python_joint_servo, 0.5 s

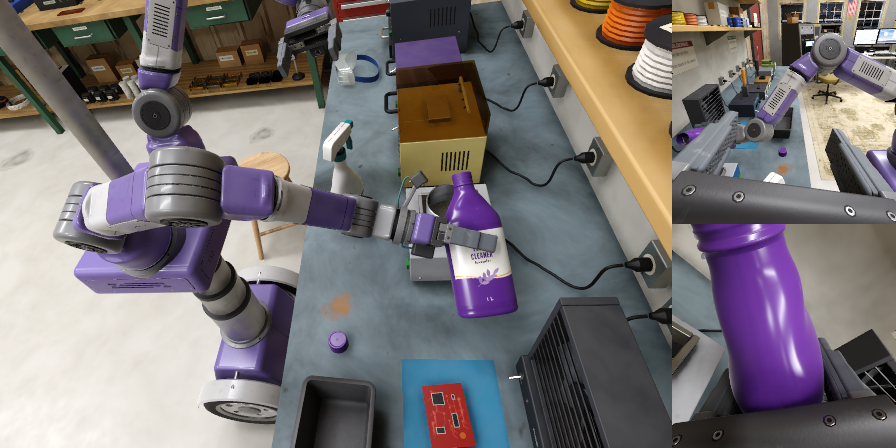R joints 8 54 12 92 18 -50 83, 723 -184 1064, 96 -16 -23, 10 -57 82, 64. L joints 10 16 -3 104 62 86 46, 426 97 1290, 3 -99 -12, -98 0 -20, 94. Torso joints 293. Camera 590 -604 1635, -17 63 -75, 98 7 -16
right.servo_j([0.142, 0.943, 0.217, 1.607, 0.315, -0.868, 1.449])
right.gripper.move(0.064)
left.servo_j([0.168, 0.276, -0.060, 1.807, 1.088, 1.509, 0.811])
left.gripper.move(0.094)
torso.move(0.293)

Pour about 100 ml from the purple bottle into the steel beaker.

right.servo_j([0.189, 0.757, 0.348, 1.838, 0.522, -0.903, 1.637])
right.gripper.move(0.054)
left.servo_j([0.169, 0.274, -0.061, 1.809, 1.087, 1.510, 0.810])
